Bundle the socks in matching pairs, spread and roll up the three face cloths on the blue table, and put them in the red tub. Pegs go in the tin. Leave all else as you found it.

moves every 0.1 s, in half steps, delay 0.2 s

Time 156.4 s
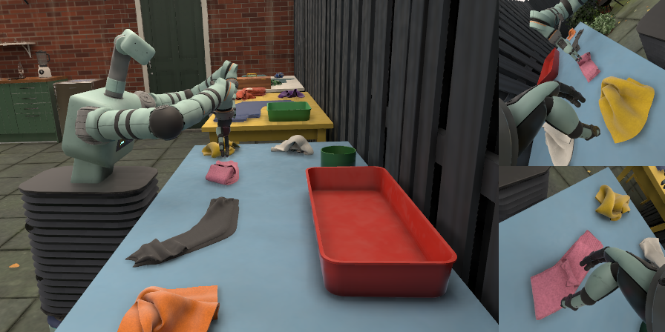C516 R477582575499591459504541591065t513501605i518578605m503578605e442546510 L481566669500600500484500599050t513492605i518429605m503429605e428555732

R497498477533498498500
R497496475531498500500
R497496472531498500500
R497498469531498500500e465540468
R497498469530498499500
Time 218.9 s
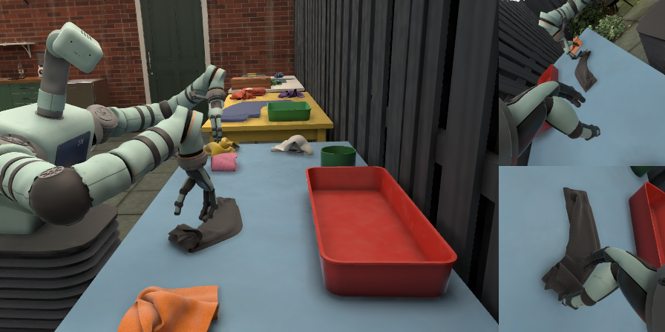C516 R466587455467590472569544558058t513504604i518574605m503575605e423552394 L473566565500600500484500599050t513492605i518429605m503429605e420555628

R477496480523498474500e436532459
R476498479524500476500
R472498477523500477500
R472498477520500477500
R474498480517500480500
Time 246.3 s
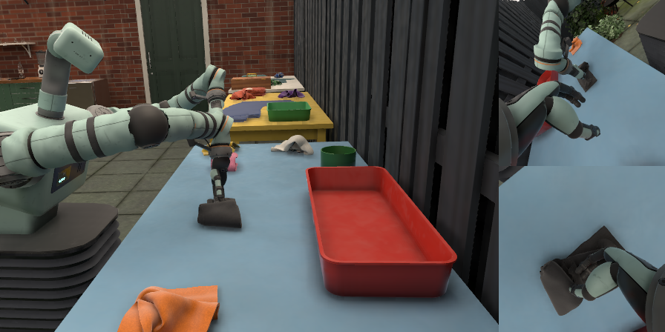C516 R479593492510550414495587550021t512522604i518556605m504556605e445535455 L473566565500600500484500599050t513492605i518429605m503429605e420555628

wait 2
R497492506503500500500
R496486516506500500500
R494480525508500500500
R494474528511500503500t500496500i500504500m500503500
R494472517517500503500t500491500i500509500m500509500
R496470504525500503500t500488500i500512500m500512500
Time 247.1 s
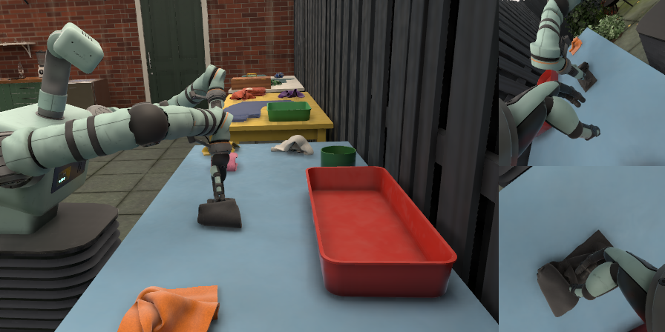C516 R479591495509553416495585553020t512523604i518556605m503556605e445534457 L473566565500600500484500599050t513492605i518429605m503429605e420555628

R499470496531500503500
R499472490533500504500i500504500
R497478489533500504500
R500480489533500504500
R501486487533502504500
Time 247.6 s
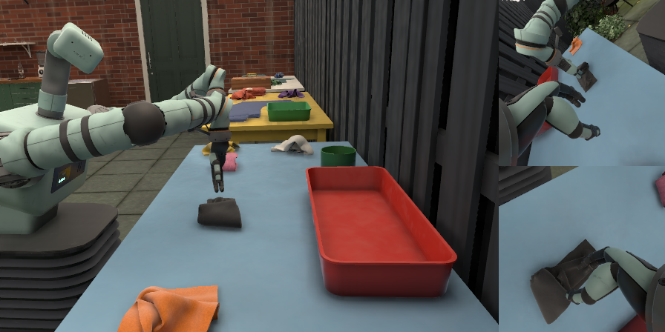C516 R478584498508572431492569572044t512511604i518568605m503568605e445533447 L473566565500600500484500599050t513492605i518429605m503429605e420555628

R500492486533502504500
R499494482533500504500
R500494477533500504500
R500496475533502501500
R500496469533502501500
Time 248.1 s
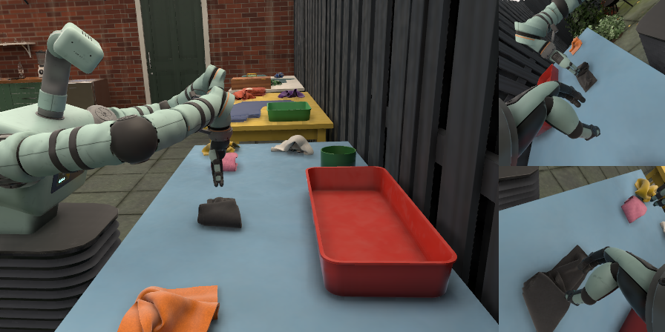C516 R479582496505590457490543590045t512511604i518568605m503568605e444538432 L473566565500600500484500599050t513492605i518429605m503429605e420555628

R501496465533500504500
R501498462533500504500
R501498459533502504500
R501498459533502504500
R501498462527500504500
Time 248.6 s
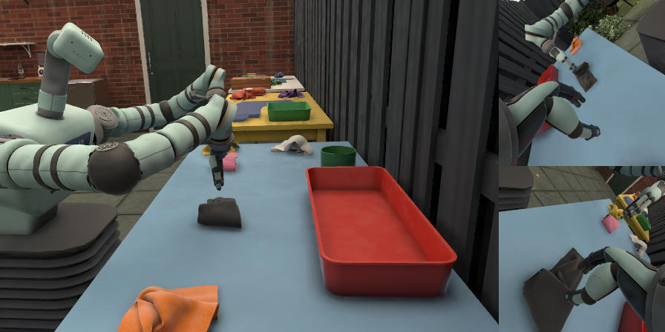C516 R479582488502599487490513599045t512511604i518568605m503568605e439548415 L473566565500600500484500599050t513492605i518429605m503429605e420555628

R501498467523500503500
R501498476517500503500
R500498483510500501500
R497498492506500500500
hold
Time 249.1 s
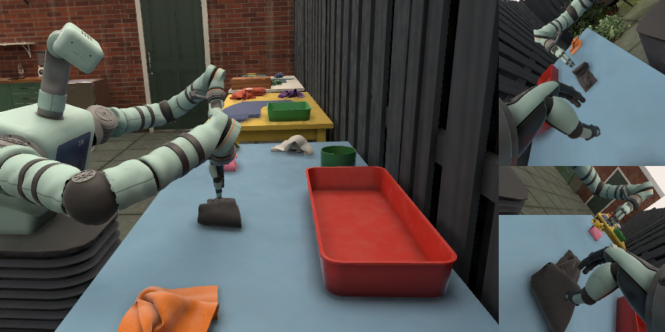C516 R480582480499599511491489599045t512511604i518568605m503568605e432556405 L473566565500600500484500599050t513492605i518429605m503429605e420555628

hold
hold
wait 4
R499500493503502500500m500499500
R496502484508504500500
R496506476513506501500
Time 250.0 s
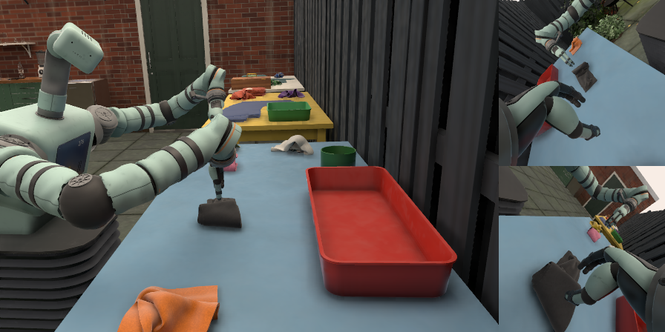C516 R480582479499599514491486599045t512511604i518568605m503568605e431557403 L473566565500600500484500599050t513492605i518429605m503429605e420555628

R497510472516510501500
R496516470520512500500
R496522473523514500500
R497526483523512500500
R499528493521510501500
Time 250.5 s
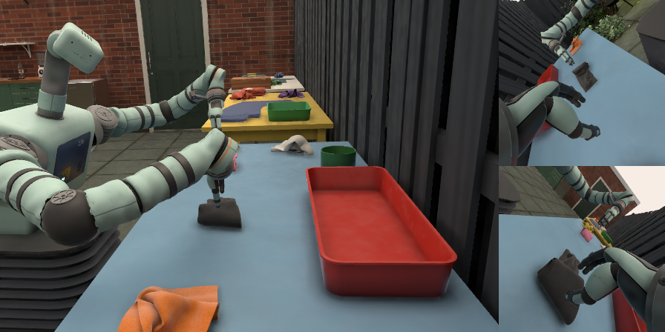C516 R480585473500596526499474596045t512511604i518568605m503568605e425563397 L473566565500600500484500599050t513492605i518429605m503429605e420555628

R497530503517508500500
R497532508513506499500
R499530507507504499500
R499524504
R497516503
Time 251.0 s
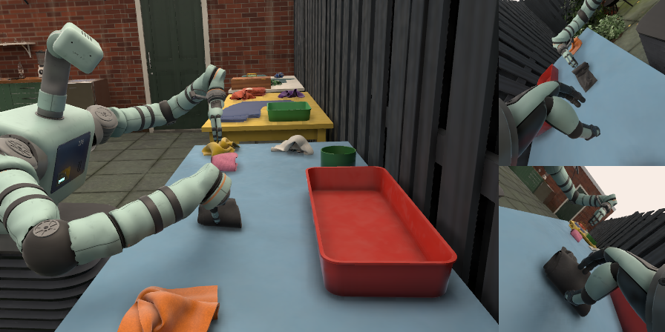C516 R480593472503590543507457590045t512511604i518568605m503568605e419574394 L473566565500600500484500599050t513492605i518429605m503429605e420555628

R497510500
R497504500
hold
hold
R499496501t501503500i500497500m500497500
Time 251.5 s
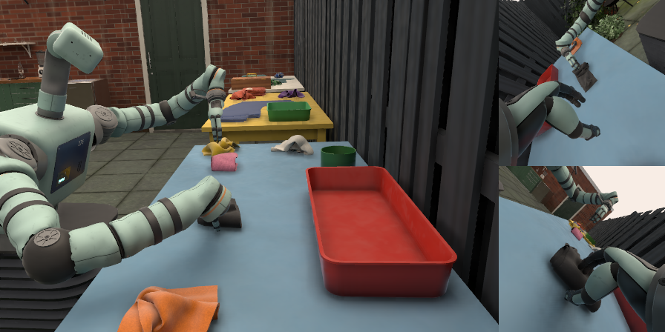C516 R480598473504590544508456589045t512511604i518568605m503568605e418577394 L473566565500600500484500599050t513492605i518429605m503429605e420555628

R499496504t501505500i500495500m500495500
R499496504
R499496504t500504500i500495500m500495500
R499496504t500504500i500495500m500495500
R499496504
R497496506t500504500i500495500m500495500e506494506
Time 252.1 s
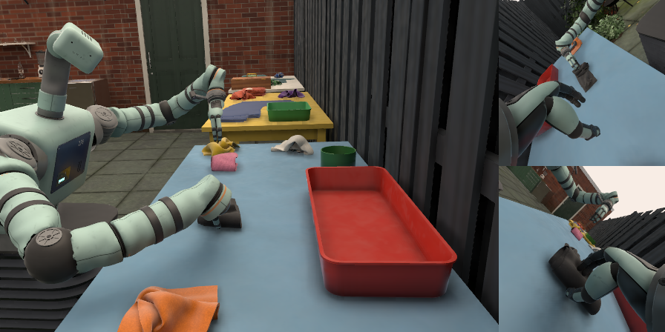C516 R480598474504590544508456590034t513516604i518562605m503562605e418577395 L473566565500600500484500599050t513492605i518429605m503429605e420555628

Rt500504500i500495500m500495500
R497496503t500504500i500495500m500495500
R499496504t500504500i500495500m500495500
R500496506t500504500i500495500m500495500
R499496504t500504500i500495500m500495500
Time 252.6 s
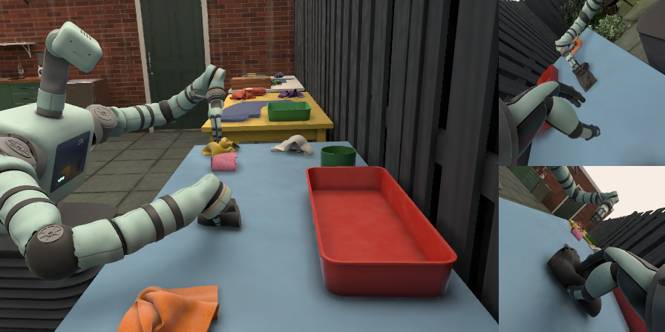C516 R480598475504590544508456590022t513520604i518556605m503555605e419576395 L473566565500600500484500599050t513492605i518429605m503429605e420555628

R499496504t500505500i500494500m500495500
R497496506t500505500i500494500m500494500
R497496506t500506500i500494500m500494500
R499496504t500506499i500493499m500494499
R499498504t500507499i500492499m500493499
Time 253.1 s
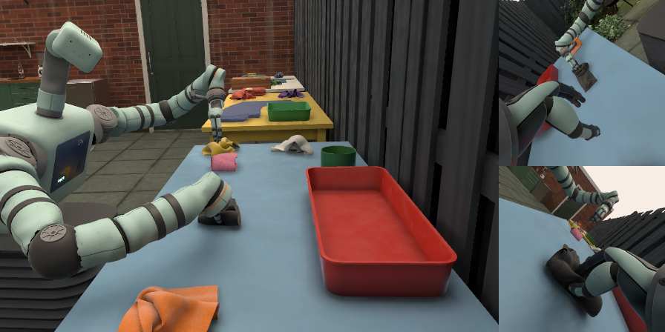C516 R480597477504590544508456590012t513524605i518549606m503548606e420576396 L473566565500600500484500599050t513492605i518429605m503429605e420555628

R499498504t500503499i500492498m500493499
Ri499492498m500493499
R499498501t500507498i499495498m500497498
Rt500513497i499494498m501497497
Rt501517496i499492497m501495497
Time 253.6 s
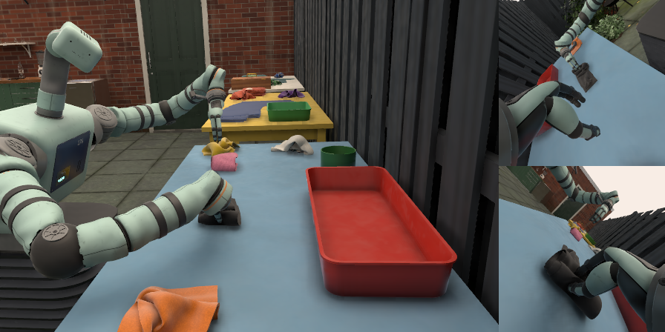C516 R480597478504590544508456590009t513522605i518544606m503544607e420576396 L473566565500600500484500599050t513492605i518429605m503429605e420555628

Rt501518495i499492497
R497498500
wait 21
R499494501496500501500
R497490503490498501500
R499486504484498501500
